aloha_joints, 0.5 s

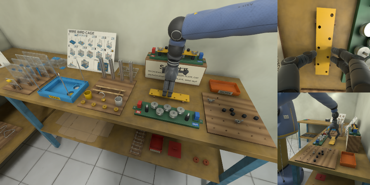R joints 112 12 -112 99 -70 18 -9, 736 70 42, 0 1 -100, -100 -9 0, 43, tips 0 -33 176, 15 32 178, -15 32 178. Torso joints 581. Camera 135 27 544, 69 27 -67, 36 -93 0
[1.955, 0.217, -1.946, 1.731, -1.223, 0.322, -0.164, 0.28, 0.000, -0.033, 0.176, 0.015, 0.032, 0.178, -0.015, 0.032, 0.178, 0.581]

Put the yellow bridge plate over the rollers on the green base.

[1.939, 0.217, -1.952, 1.731, -1.216, 0.305, -0.164, 0.28, 0.000, -0.033, 0.176, 0.015, 0.032, 0.178, -0.015, 0.031, 0.178, 0.581]
